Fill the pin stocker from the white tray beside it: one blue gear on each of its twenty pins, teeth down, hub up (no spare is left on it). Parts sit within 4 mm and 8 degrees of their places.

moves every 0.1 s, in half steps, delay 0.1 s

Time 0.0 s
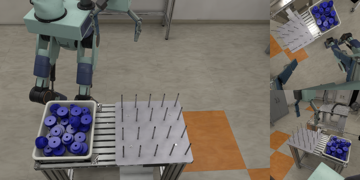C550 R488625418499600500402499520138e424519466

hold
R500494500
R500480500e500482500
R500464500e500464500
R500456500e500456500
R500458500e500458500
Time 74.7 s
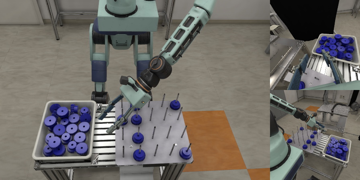C550 R475678360432560457446498584057e570584440

R380538506497508505500
R387548490498506502500
R394554479
R415554472500502500500
R435548471
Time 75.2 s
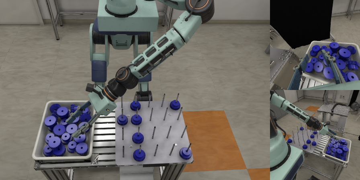C550 R444691358428557461451499587057e555599418

R463530479
R488512490
R499502496
hold
hold
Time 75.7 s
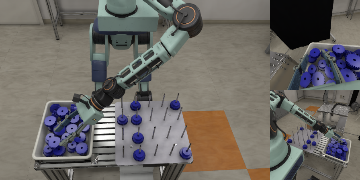C550 R437696355428557461452499587057e550603414

hold
R489508492
R478516485
R476518485
R480516489
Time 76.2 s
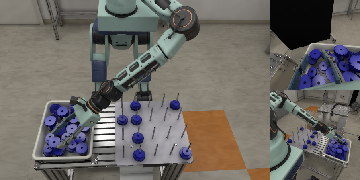C550 R433699353428557461452499587057e548604412

R489510494
hold
hold
R498500500500500500482
hold
R500500500
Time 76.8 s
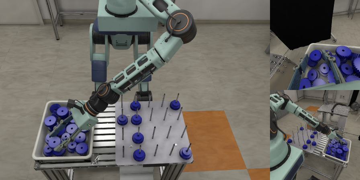C550 R431701351428557461451499587055e545607410

hold
hold
hold
hold
hold
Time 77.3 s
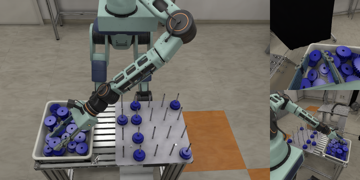C550 R431701351428557461451499587048e545607410

R500466500511492494500
R500434500523486489500
R502422500530482481500
R506422501535480479500
R512424502539478478500
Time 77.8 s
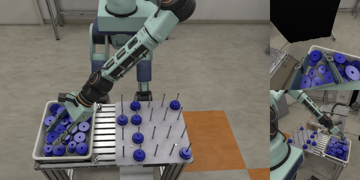C550 R432688352438570465442489580048e535581404

R523434503543474475500
R533448503547470473500e318356539
R539464502547470473500
R547484501545470473500
R559512505544470471500
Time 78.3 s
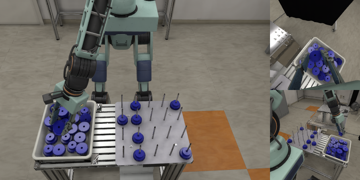C550 R441675353463592487420475555048e494540409

R570534510546470471500
R579550513549470473500
R583560514549470473500
R583566516547472473500
R581564514545472473500
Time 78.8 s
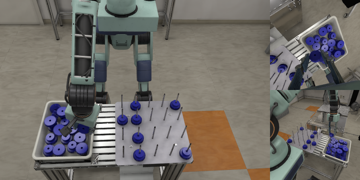C550 R463688357488595528403483516048e475559400

R583564514545472473500
R571564514539476478500
R550564511528482484500
R531552508515490490500
R512530502505496495500
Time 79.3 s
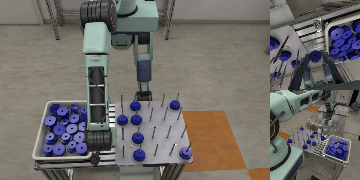C550 R479705361496583556400499494048e480593391

R504512499
hold
hold
hold
hold
R498510498
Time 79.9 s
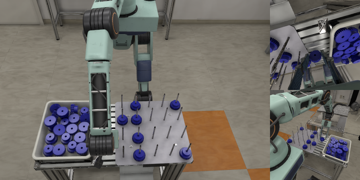C550 R480707361496583556400500493048e480595391

R498520498
R500518500
R500510500500500500512
hold
hold
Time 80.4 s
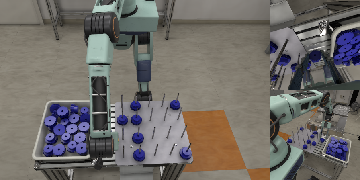C550 R480710360496583556400500493055e481599391

hold
hold
hold
hold
R500500502488500500500
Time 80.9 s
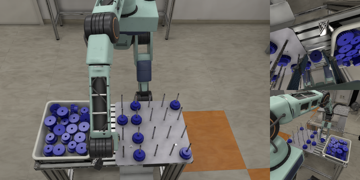C550 R480710360496583556400500493061e480598391

R501498506474500500500
R498494512461500498500
R498494514455500497500
R498494514451500497500
R500498516447500496500
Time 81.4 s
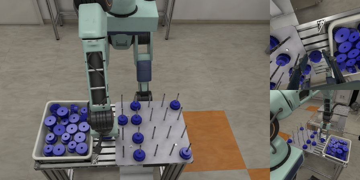C550 R479709363498597522400499493061e475568396

R499498518445500496500
R501500518445500496500
R503502518445500496500
R502502516445500496500
R500502514445500496500
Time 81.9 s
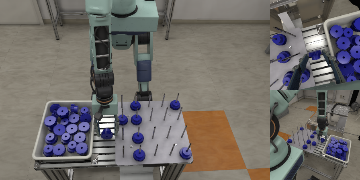C550 R480709368502595470400500493061e484555400

R498504512445500496500
R498504512443500496500
R498506512443500498500
R497508510449500497500
R499506508457500498500
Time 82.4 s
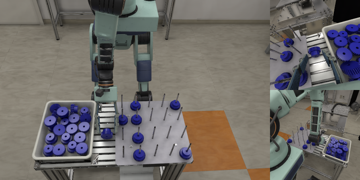C550 R479710372505569428400500493061e485579392

R499504506469500498500
R500504502484500498500
hold
hold
hold
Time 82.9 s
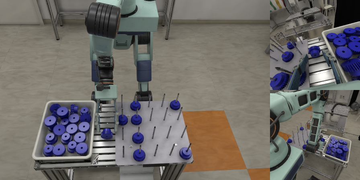C550 R479711373506558418400500493061e482591391

R500502498500502500500
R497502496500502500463
hold
hold
hold
hold
